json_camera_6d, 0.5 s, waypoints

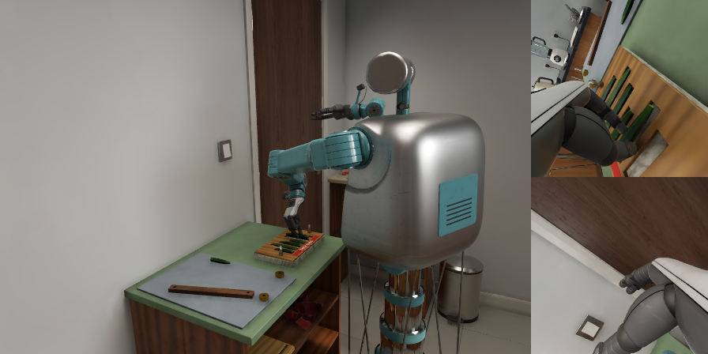R 212 -256 1507, -98 11 -15, -15 1 99, 96, tips 15 -12 123, 21 106 124, 4 106 125. L 129 223 1485, 33 94 3, 53 -21 82, 6, tips 15 -32 125, 15 -62 126, 7 -44 68. Base. Camera 615, -4 -97 -23
{"right": {"position": [0.212, -0.256, 1.507], "rotation": [-0.111, -0.994, -0.012, -0.153, 0.005, 0.988], "gripper": 0.096, "thumb": [0.015, -0.012, 0.123], "index": [0.021, 0.106, 0.124], "middle": [0.004, 0.106, 0.125]}, "left": {"position": [0.129, 0.223, 1.485], "rotation": [-0.783, 0.258, 0.566, 0.527, -0.209, 0.824], "gripper": 0.006, "thumb": [0.015, -0.032, 0.125], "index": [0.015, -0.062, 0.126], "middle": [0.007, -0.044, 0.068]}, "base": [0.000, 0.000, 0.000]}

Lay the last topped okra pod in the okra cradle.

{"right": {"position": [0.212, -0.256, 1.507], "rotation": [-0.111, -0.994, -0.012, -0.153, 0.005, 0.988], "gripper": 0.096, "thumb": [0.015, -0.012, 0.123], "index": [0.021, 0.106, 0.124], "middle": [0.004, 0.106, 0.125]}, "left": {"position": [0.129, 0.223, 1.485], "rotation": [-0.783, 0.258, 0.566, 0.527, -0.209, 0.824], "gripper": 0.009, "thumb": [0.015, -0.030, 0.125], "index": [0.015, -0.064, 0.126], "middle": [0.007, -0.044, 0.071]}, "base": [0.000, 0.000, 0.000]}
